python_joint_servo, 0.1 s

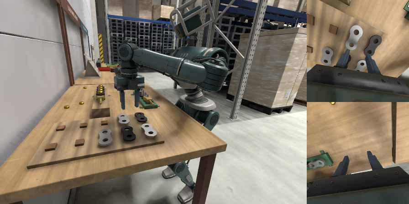R joints 131 96 -104 117 -81 115 34, 301 -451 164, 1 1 -100, -19 -98 -1, 55. L joints 86 42 -75 90 -93 103 -40, 505 217 97, -1 0 -100, -100 -5 1, 48. Torso joints 329. Base. Camera 674 741 307, -44 -83 -33, -89 46 4
right.servo_j([2.286, 1.680, -1.823, 2.034, -1.417, 2.002, 0.596])
right.gripper.move(0.055)
left.servo_j([1.500, 0.727, -1.306, 1.572, -1.617, 1.790, -0.690])
left.gripper.move(0.048)
torso.move(0.329)
base.move(0.000, 0.000, 0.000)

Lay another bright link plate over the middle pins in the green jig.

left.servo_j([1.497, 0.669, -1.319, 1.511, -1.639, 1.772, -0.826])
